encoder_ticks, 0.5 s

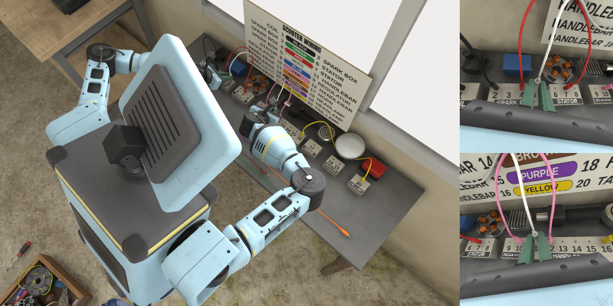R joints 99 12 -102 90 26 -66 88, 603 25 75, 75 15 -64, 19 -98 0, 10. L joints 98 57 -100 107 27 -42 70, 603 276 75, 75 -14 -65, -19 -98 -1, 10. Torso joints 450. Base. Camera 80 -401 1189, 23 35 -91, 70 -71 -10
3174,2187,890,3076,2338,1299,3050,10,3163,2700,905,3260,2360,1573,2842,10,450,0,0,2048

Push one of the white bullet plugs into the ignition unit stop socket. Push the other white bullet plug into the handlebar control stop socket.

3158,2180,886,3060,2323,1308,3054,0,3144,2694,908,3247,2341,1584,2851,0,450,0,0,2048
